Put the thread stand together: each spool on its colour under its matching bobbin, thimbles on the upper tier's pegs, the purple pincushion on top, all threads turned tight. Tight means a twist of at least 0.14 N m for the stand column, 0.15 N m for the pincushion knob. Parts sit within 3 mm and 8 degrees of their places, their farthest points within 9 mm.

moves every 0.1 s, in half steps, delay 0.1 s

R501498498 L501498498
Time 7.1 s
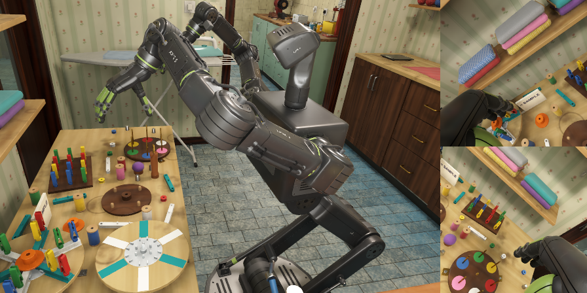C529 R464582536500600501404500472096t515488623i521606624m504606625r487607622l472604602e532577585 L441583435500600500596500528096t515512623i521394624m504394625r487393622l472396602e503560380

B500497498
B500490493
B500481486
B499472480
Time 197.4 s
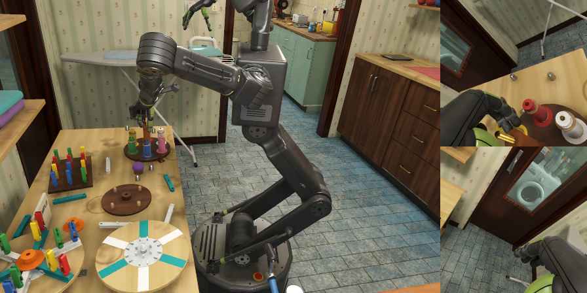C529 R476559637500600501400500507096t515488623i521606624m504606625r487607622l472604602e556555660 L432637528501600499568499426040t515480624i523425625m507426625r490460566l479461559e460551446

L499496502501410503500
L502498501501402503500e471512570
L501500498500398500500
L501500498498398499500e475506595
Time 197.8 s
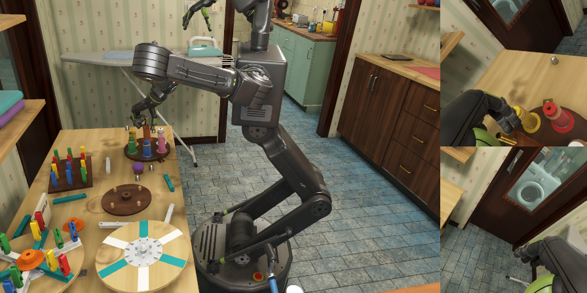C529 R476559637500600500400500507096t515488623i521606624m504606625r487607622l472604602e556555660 L432637529500600501599500488040t515480624i523425625m507426625r490460566l479461559e454555459

L501500498498398499500
L503498499500396500500e486516584
L503500497500396500500
L503500497498398499500t500498500i500502500m500502500e496512571
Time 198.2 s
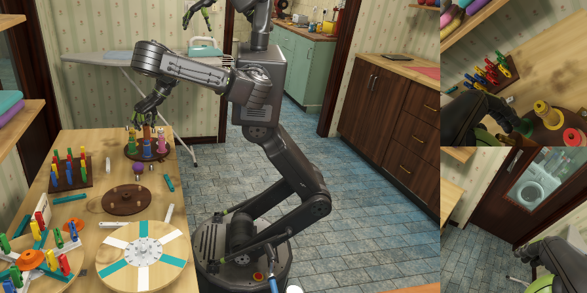C529 R476559637500600501400500507096t515488623i521606624m504606625r487607622l472604602e556555660 L432637529500600501585500553040t515480624i523425625m507426625r490460566l479461559e451557473

L503500499498398499500t500492500i500509500m500508500
L501498498500400500500t501495500i500502500m500502500e499518551
L503500497500416500500t500496500i500505500m500505500e505498540
L503498497500436500500t500496500i500505500m500505500e519454553
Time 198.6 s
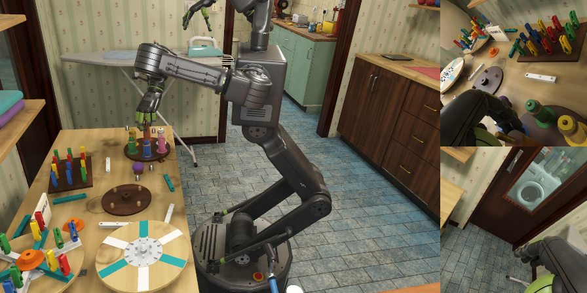C529 R476559637500600501400500507096t515488623i521606624m504606625r487607622l472604602e556555660 L432637529500600500515500599030t515475624i523430625m507431625r490460566l479461559e450560488

L501496498500462500500i500505500m500505500e525442549
L498496499502486501500t500501500i500505500m500504500
L501498498t501495498i500501499m500501499
Lt501489497i499504499m499505498r500500497l500500497
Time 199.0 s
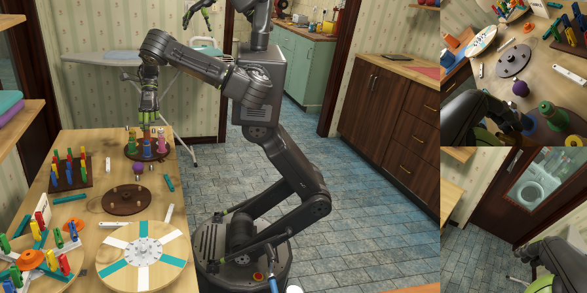C529 R476559637500600500400500507096t515488623i521606624m504606625r487607622l472604602e556555660 L432637529500600500490500600024t515474625i524435626m507435626r490460566l479461559e454553493

Lt502483496i499506498m499507497
L503498499500512500500t501485496l501500497e497506497
L503498499500528500500t501484496i499507498m500508497r500500497l501499498e493514485
L501498496500556500500i499508498m500509497l501499498e491512471
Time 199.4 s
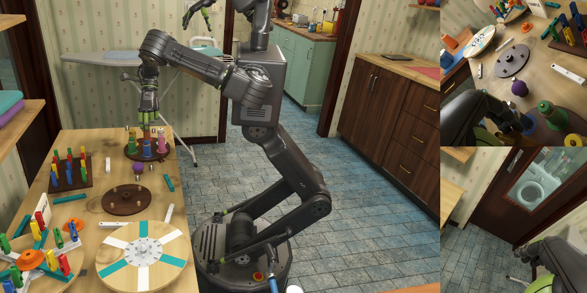C529 R476559637500600500400500507096t515488623i521606624m504606625r487607622l472604602e556555660 L432637529500600500497500600020t516471624i523436625m506435625r490460563l479461556e453555492

L501498496500584500500r500500497l500500498
L501498496500598500500m500508497r500500497l500500498
L501498496500602500500e498490444
L501498498500602500500i499506498m500507497r500499497l500499498e492516421
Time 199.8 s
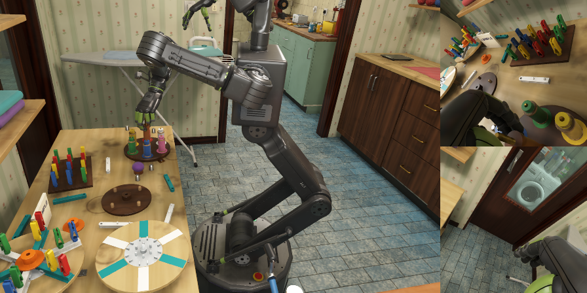C529 R476559637500600500400500507096t515488623i521606624m504606625r487607622l472604602e556555660 L432637529500600500550500587020t516471624i523437625m506436625r490460560l479460554e452552485

L501498498500600500500
L501498496500600500500t499486496m500506498l500499498
L501498496500602500500r499499499
L501498498500602500500l500499499e521494410
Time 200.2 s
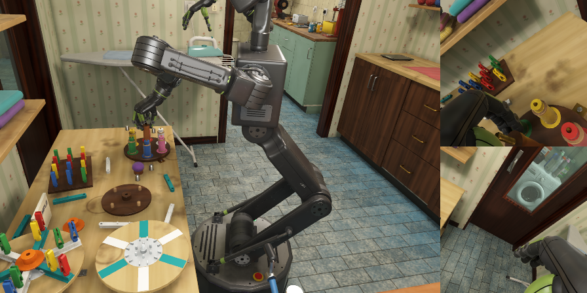C529 R476559637500600500400500507096t515488623i521606624m504606625r487607622l472604602e556555660 L432637529500600500596500527020t516471624i523437625m506436625r491459557l479459552e452553468

L499498496502602501500r499499499e528490414
L499498496503600499500r500499499
L501500496501598498500
L499500496500578500500e521474478
